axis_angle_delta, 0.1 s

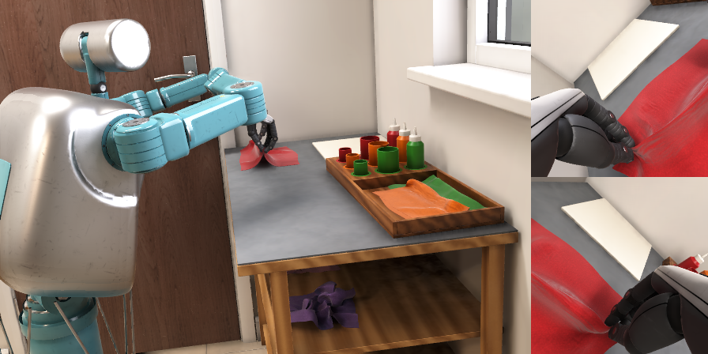R 659 11 57, 0 0 -100, 82 -57 0, 0, tips 12 45 122, 21 51 124, 4 55 125. L 765 169 55, -1 0 -100, -82 57 1, 0, tips 14 -45 125, 23 -54 125, 4 -52 126. Base. Camera -352 -1283 442, 59 76 -28, 77 -63 -9

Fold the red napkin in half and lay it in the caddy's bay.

right position: 0.3 -1.7 1.7; rotation: 0.00 0.00 1.00 1.2; thumb: 0.7 2.5 -1.3; index: -0.2 -1.7 -0.8; middle: 0.2 -1.1 -0.5
left position: 0.1 -1.6 1.9; rotation: -0.08 -0.33 0.94 1.7; thumb: 0.5 -3.4 -1.8; index: -0.3 1.9 -0.9; middle: 0.1 1.2 -0.6
base: 0.0 0.0 0.0
